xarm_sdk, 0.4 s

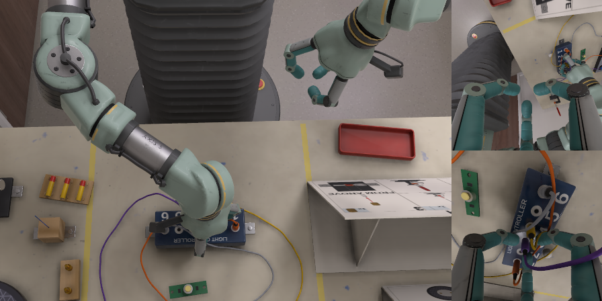R 584 6 42, 0 1 -100, -98 20 0, 30, tips 0 -22 133, 21 12 132, -20 13 132. L 398 184 283, -1 -35 -94, 98 16 -6, 26, tips 0 21 133, 18 -10 133, -18 -10 133. Base. Camera 840 8 1055, -38 4 -92, 3 100 3
right.set_servo_cartesian([584.1, 5.9, 42.1, 179.9, 0.3, -101.4])
right.set_gripper_position(179)
right.move_thumb(0.0, -21.6, 133.1)
right.move_index(20.6, 12.0, 132.5)
right.move_middle(-19.7, 12.6, 132.3)
left.set_servo_cartesian([397.8, 184.0, 283.3, -176.1, 19.8, 100.6])
left.set_gripper_position(154)
left.move_thumb(0.0, 20.9, 132.9)
left.move_index(18.1, -10.1, 132.7)
left.move_middle(-18.1, -10.4, 132.6)
base.move(0.0, 0.0, 0.0)

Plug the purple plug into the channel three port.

right.set_servo_cartesian([583.9, 5.7, 51.3, 179.9, 0.3, -101.4])
right.set_gripper_position(185)
right.move_thumb(0.0, -21.2, 133.0)
right.move_index(21.4, 12.2, 133.2)
right.move_middle(-20.1, 12.5, 133.5)
left.set_servo_cartesian([397.8, 184.3, 283.3, -176.1, 19.9, 100.6])
left.set_gripper_position(153)
left.move_thumb(0.0, 20.8, 133.0)
left.move_index(18.4, -10.2, 132.8)
left.move_middle(-18.3, -10.6, 132.7)
base.move(0.1, -0.1, 0.0)
